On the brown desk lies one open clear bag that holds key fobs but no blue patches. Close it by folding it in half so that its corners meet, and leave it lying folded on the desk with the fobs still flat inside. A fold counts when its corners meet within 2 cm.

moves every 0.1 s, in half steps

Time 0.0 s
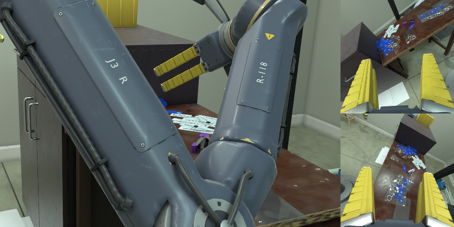C517 R515543469460545580579473555110e512565356 L395560551584546530514535407110e266501528

hold
R493504515498502499500
R481510536494504498500
R466516560488506495500
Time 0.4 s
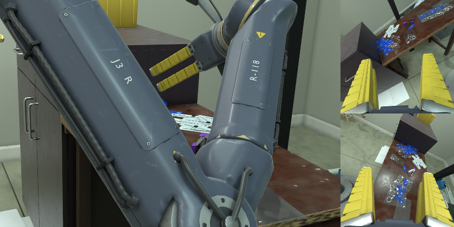C517 R512545474462548579580473554110e513566359 L395560551584546530514535407110e266501528

R457522576484506494500e528506575
R454526587482508493500e527508593
R452526590482510493500e525508601
R453526588481510492500e523504607
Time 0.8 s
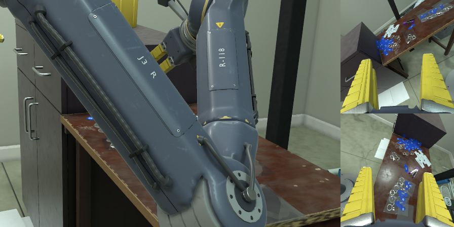C517 R502550492469559575582476553110e518567377 L395560551584546530514535407110e266501528

R453528588481510492500
R454532589481512492500
R454532589478512492500e532472612
R458532585478512492500e545452605
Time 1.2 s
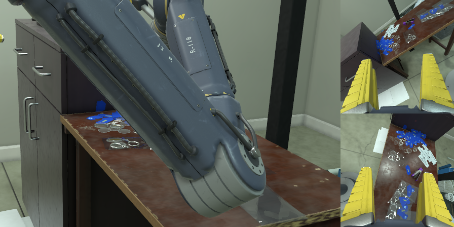C517 R493557512478571567584479549110e523565401 L395560551584546530514535407110e266501528

R466532578479512491500e557432597
R467532571481512492500e563412594
R471534569481512492500e563394599
R475536568479514491500e546396608
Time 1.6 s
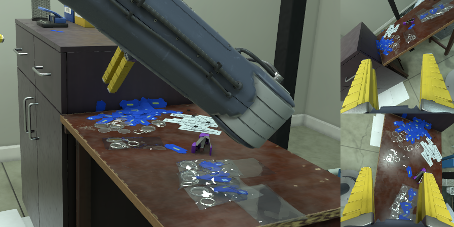C517 R486564527489581557587480544110e535548422 L395560551584546530514535407110e266501528

R475540570478516489500e520404620
R474546575475518487500e491418630
R479550576472518487500e467434631
R482552568470518486500e452446621
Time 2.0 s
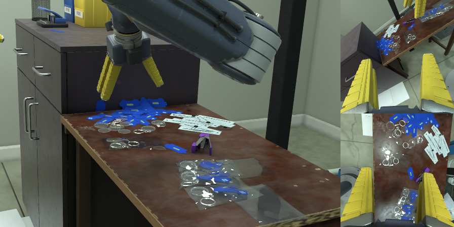C517 R481574543504591542591479537110e534531448 L395560551584546530514535407110e266501528

R490552559472520484500e448446610
R496552549473520483500e445442600
R506552539474520481500e445442592
R511554530476520482500e441450581
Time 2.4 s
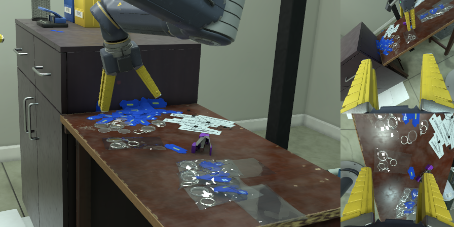C517 R481586552521596521592474528110e522519470 L395560551584546530514535407110e266501528

R515548520477518484500e442460566
R517538511482516487500e451470550
R513524506489510491500e469482531
R506510502495504496500
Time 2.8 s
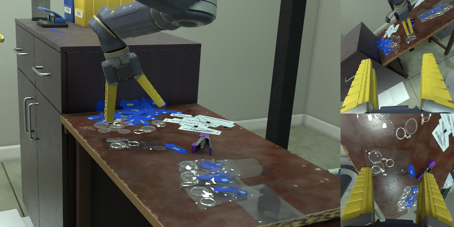C517 R484593555530595507593469522110e512513481 L395560551584546530514535407110e266501528

hold
hold
R499510504499500507460
R500522510497500516460e500510497
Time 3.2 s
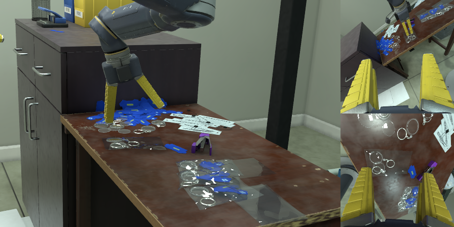C517 R483594555527596507594472522110e511513481 L395560551584546530514535407110e266501528

R500534513494500523460e497514497
R498536514494500526500e494522495
R495540512494502529500
R497538510496502530460
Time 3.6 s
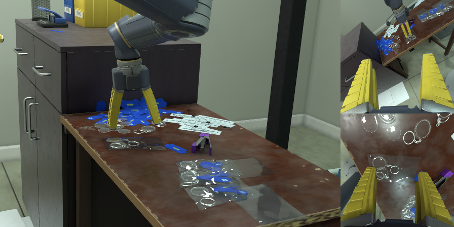C517 R483602558508600501597492522089e510518481 L395560551584546530514535407110e266501528

R496536507495500527460
R499534504496500523467
R497530503497500519500
R499528502498500512500
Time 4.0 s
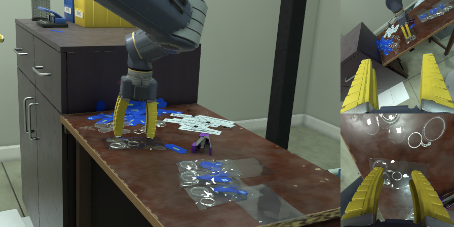C517 R483609559492600498597508522061e507524480 L395560551584546530514535407110e266501528

R500516500
hold
hold
hold
hold
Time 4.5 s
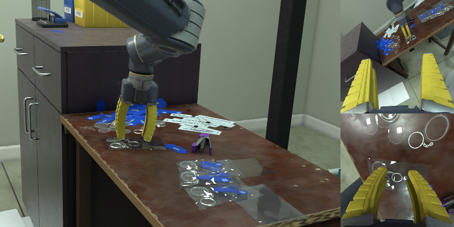C517 R482610559491600498597509522050e506525480 L395560551584546530514535407110e266501528

hold
R500504500
R497508500
R496512502
R497514500
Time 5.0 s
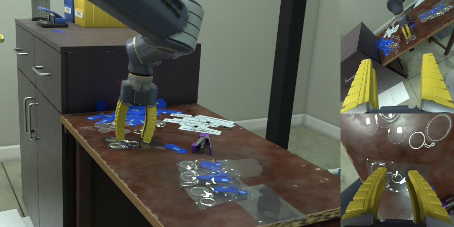C517 R482612559491600498597509522050e505526480 L395560551584546530514535407110e266501528

R499514502
R498514499
R498512499
R498510499
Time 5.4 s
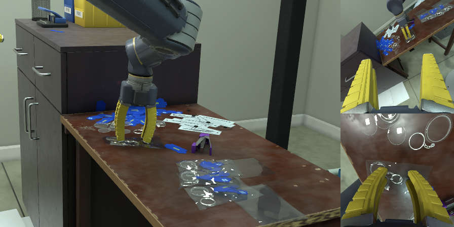C517 R482612559491600498597509522050e504526480 L395560551584546530514535407110e266501528

R498510499499500502500
hold
R498510499499500502494
hold
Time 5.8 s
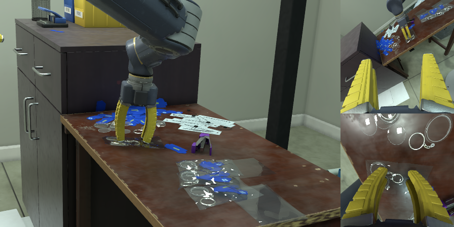C517 R482612559491600498597509522050e504526481 L395560551584546530514535407110e266501528

R497508497500500503490
hold
R495510496500500503490
R494510498
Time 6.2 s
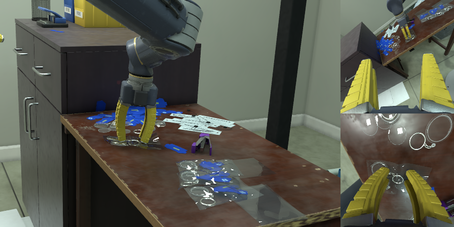C517 R482612559490599498597510522038e504527480 L395560551584546530514535407110e266501528

R495510496499500502496
hold
R495508496
R494510498
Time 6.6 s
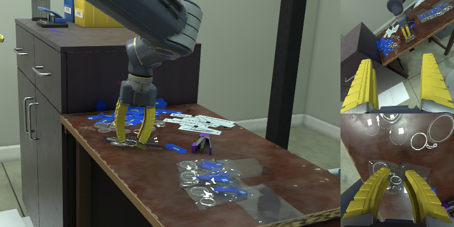C517 R481612559489599498597511522035e504527480 L395560551584546530514535407110e266501528

hold
hold
R497510497
hold
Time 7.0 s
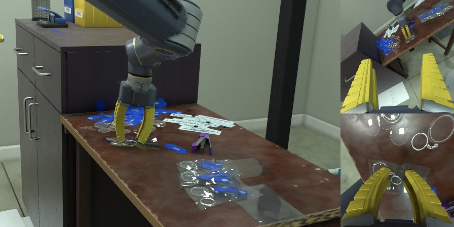C517 R481612559489599498597511522035e504527480 L395560551584546530514535407110e266501528

hold
hold
hold
hold
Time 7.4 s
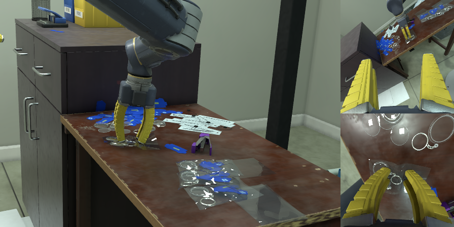C517 R481612559489599498597511522035e504527480 L395560551584546530514535407110e266501528

hold
hold
hold
hold
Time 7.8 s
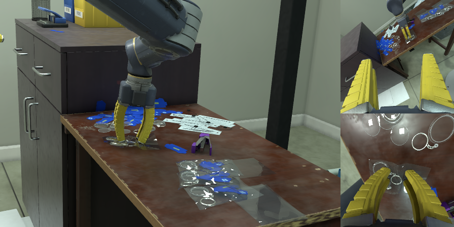C517 R481612559489599498597511522035e504527480 L395560551584546530514535407110e266501528

R498498499
R500494497500498500516
R506496499
R512498502500500497500
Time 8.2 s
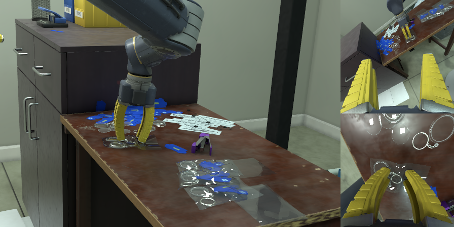C517 R481611559489599498597511522038e505526480 L395560551584546530514535407110e266501528

R509498502
hold
hold
hold
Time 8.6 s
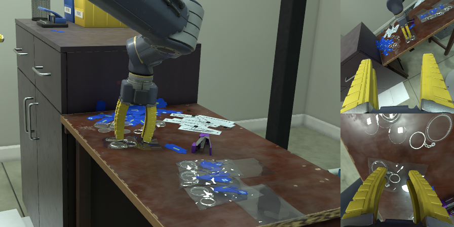C517 R482611559490599498597510522053e505526480 L395560551584546530514535407110e266501528

hold
hold
hold
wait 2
R500502500500500500495
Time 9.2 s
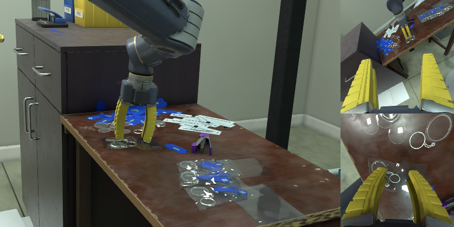C517 R482611559490599498597510522053e505526480 L395560551584546530514535407110e266501528

R498506499
R496512499
R497514500500500500504
R496518499500500500508
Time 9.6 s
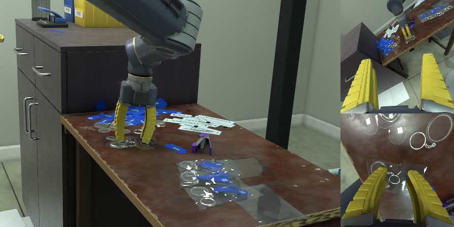C517 R482612559491600498597509522048e504526480 L395560551584546530514535407110e266501528

R497516497
R498514496
R498512496499500502490
R498510496499500502509
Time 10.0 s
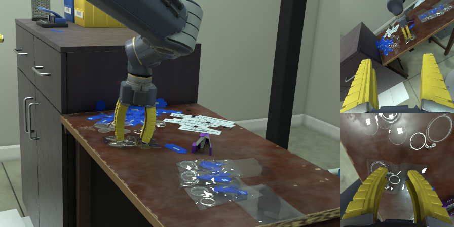C517 R482612559491600498597509522048e505526480 L395560551584546530514535407110e266501528

hold
hold
R500512497
R501512498499500502497
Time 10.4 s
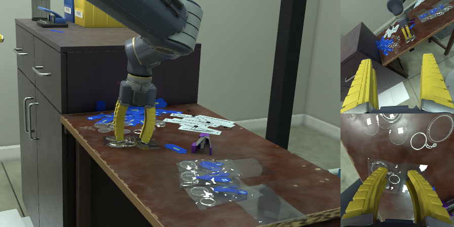C517 R481612559491600498597509522048e504526480 L395560551584546530514535407110e266501528

R501510498
R500510497499500502490
R497510497
hold
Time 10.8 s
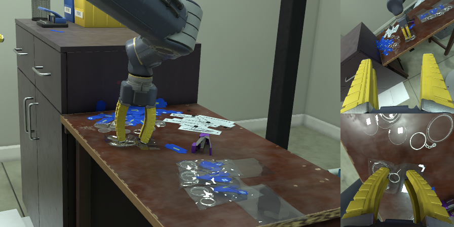C517 R482612559490600498597510522041e504526480 L395560551584546530514535407110e266501528

R495512496
R493510496500500503494
R493510496499500504500
R495510496
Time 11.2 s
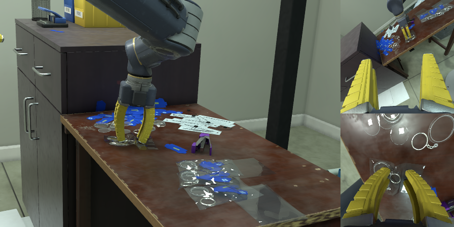C517 R481612559489599498597511522036e504527480 L395560551584546530514535407110e266501528

R495510496
R495510496
R495510496
hold
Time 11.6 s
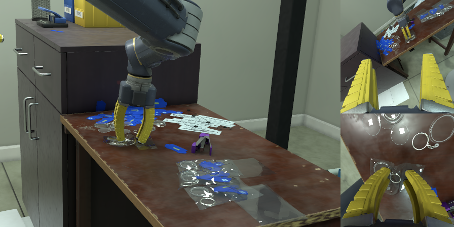C517 R481612559489599498597511522036e504527480 L395560551584546530514535407110e266501528

hold
hold
hold
hold
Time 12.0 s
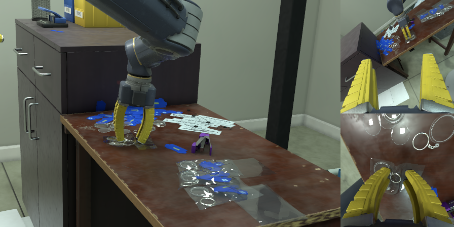C517 R480612559489599498597511522036e504527480 L395560551584546530514535407110e266501528

hold
hold
hold
hold
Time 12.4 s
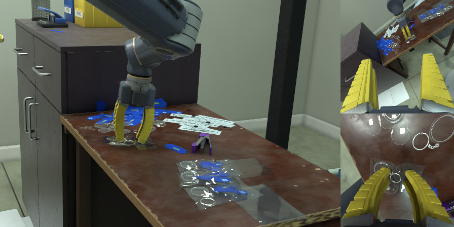C517 R480612559489599498597511522036e504527480 L395560551584546530514535407110e266501528

hold
hold
hold
hold
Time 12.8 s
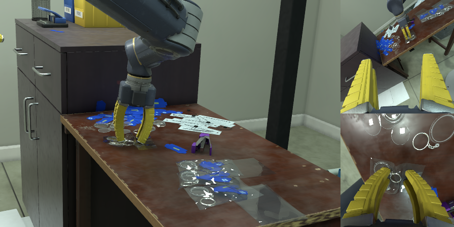C517 R480612559489599498597511522036e504527480 L395560551584546530514535407110e266501528

hold
hold
hold
hold
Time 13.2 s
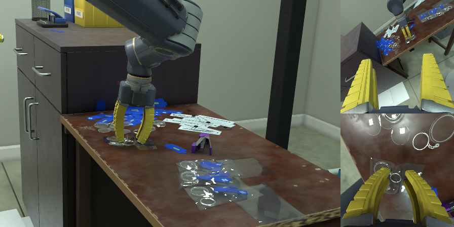C517 R480612559489599498597511522036e504527480 L395560551584546530514535407110e266501528

hold
hold
hold
hold
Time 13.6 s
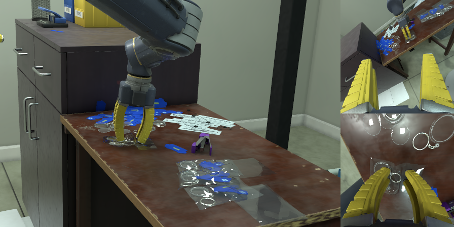C517 R480612559489599498597511522036e504527480 L395560551584546530514535407110e266501528

hold
hold
hold
hold
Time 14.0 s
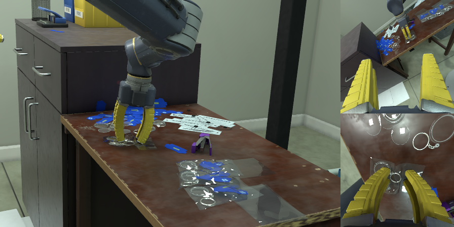C517 R480612559489599498597511522036e504527480 L395560551584546530514535407110e266501528

hold
hold
hold
hold
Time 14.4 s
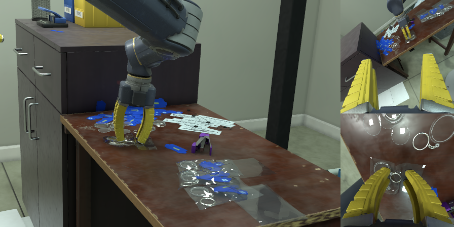C517 R480612559489599498597511522036e504527480 L395560551584546530514535407110e266501528

hold
hold
hold
hold
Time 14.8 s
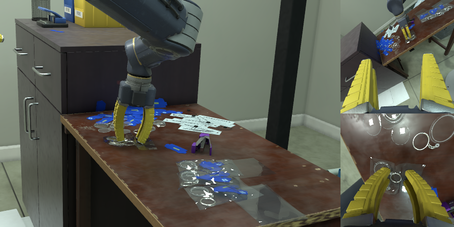C517 R480612559489599498597511522036e504527480 L395560551584546530514535407110e266501528

hold
hold
hold
hold
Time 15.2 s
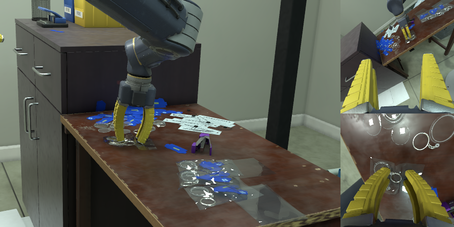C517 R480612559489599498597511522035e504527480 L395560551584546530514535407110e266501528

hold
hold
hold
hold
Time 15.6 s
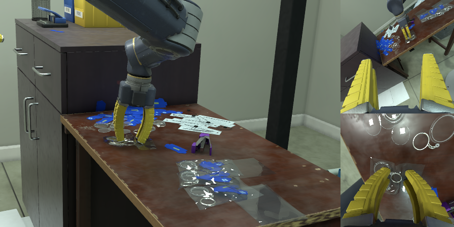C517 R480612559489599498597511522035e504527480 L395560551584546530514535407110e266501528

hold
hold
hold
hold
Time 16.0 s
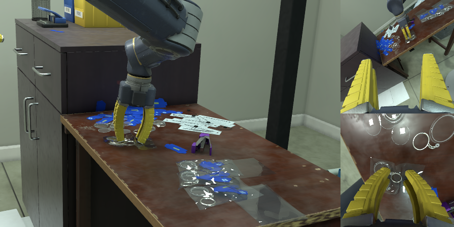C517 R480612559489599498597511522035e504527480 L395560551584546530514535407110e266501528

hold
hold
hold
hold
